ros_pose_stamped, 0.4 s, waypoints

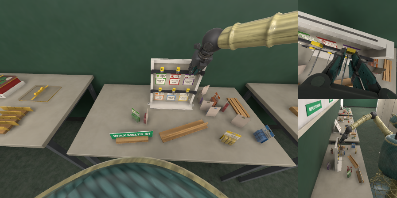R 762 147 338, 42 25 -87, 51 -86 0, 20. Base. Head 33 45. Camera 118 44 687, 59 39 -71, 55 -84 0
pose: {position: {x: 0.7615, y: 0.1475, z: 0.3383}, orientation: {x: -0.934, y: -0.255, z: -0.242, w: 0.066}}
gripper: {position: 0.0196}
base: {forward: 0.0000, left: 0.0000, turn_left: 0.000}
head: {pan: 0.581, tilt: 0.783}

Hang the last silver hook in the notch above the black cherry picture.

pose: {position: {x: 0.7612, y: 0.1470, z: 0.3304}, orientation: {x: -0.927, y: -0.254, z: -0.268, w: 0.071}}
gripper: {position: 0.0298}
base: {forward: 0.0000, left: 0.0000, turn_left: -0.001}
head: {pan: 0.576, tilt: 0.777}
